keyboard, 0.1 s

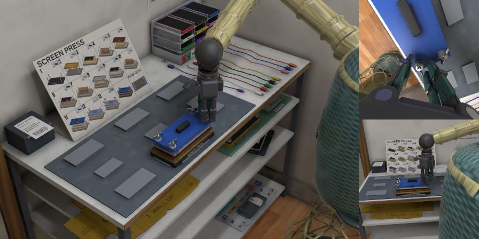R 88 1006 1404, 0 100 0, -13 0 99, 34. Base. Camera 1107, 0 59 81, 100 0 0

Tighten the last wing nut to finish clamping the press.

> r6
